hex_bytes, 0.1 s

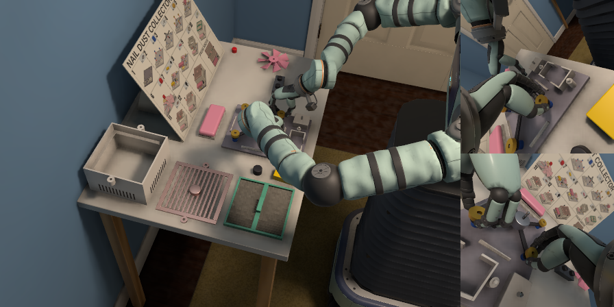R 160 1118 1042, 0 100 -1, -92 1 40, 17, tips 12 24 104, 20 54 105, 5 53 105. L 129 1119 934, 0 100 0, -50 0 -87, 16, tips 14 -24 104, 20 -52 105, 4 -54 105. Base. Camera 1166, 1 78 62, 100 -1 0

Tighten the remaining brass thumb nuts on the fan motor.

8017FF80B7FB7F66EACAF8007E380180081A80180081A8017F480680A8098056EDCC680081D8028007E58018007E5801800800800
